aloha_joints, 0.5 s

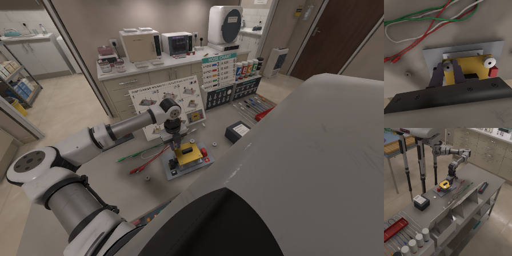R joints -21 93 86 120 85 92 -86, 570 -263 91, 0 0 -100, -22 -98 0, 23. Torso joints 648. Base. Camera 230 -56 593, 53 -49 -69, -68 -73 0
[-0.373, 1.632, 1.505, 2.088, 1.488, 1.599, -1.495, 0.20, 0.648, 0.000, 0.000, 0.000]

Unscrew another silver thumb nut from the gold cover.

[-0.371, 1.670, 1.531, 2.086, 1.465, 1.560, -2.683, 0.16, 0.649, 0.000, 0.000, 0.000]
